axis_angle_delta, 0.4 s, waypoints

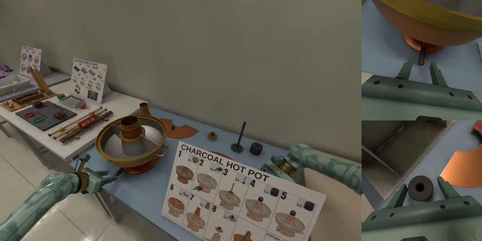R 392 -435 36, -7 71 -70, 100 10 0, 78. L 612 162 64, 52 -52 -68, -71 -71 0, 44. Base. Head -16 36. Camera 153 -24 642, 78 -22 -59, -28 -96 0

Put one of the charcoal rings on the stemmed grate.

right position: 0.0 0.1 -0.7; rotation: -0.04 0.12 -0.99 0.5
left position: 0.0 0.0 0.0
head: 0.0 0.2
